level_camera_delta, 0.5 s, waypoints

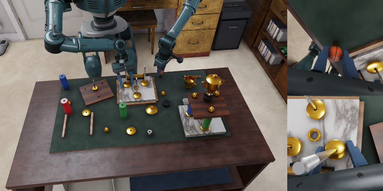R -95 878 851, 16 88 -45, -93 -2 -37, 50. L 90 870 932, -11 99 9, -59 1 -81, 28. Base. Camera 925, 0 76 66, 100 1 0

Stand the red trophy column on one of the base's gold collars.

R484454523500499500497 L492435501500503500491 B500500500
